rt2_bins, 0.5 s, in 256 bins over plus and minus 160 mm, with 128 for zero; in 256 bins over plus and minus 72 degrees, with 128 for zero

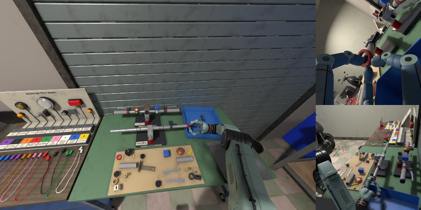R 559 -37 112, 3 99 16, 0 16 -99, 15, tips 0 -18 131, 12 7 130, -13 7 129. Base. Camera 58 207 740, 77 -2 -64, -3 -100 0

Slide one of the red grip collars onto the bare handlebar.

0 128 127 128 128 128 128 238 128 129 128 126 127 128 129 127 127 128 128 128
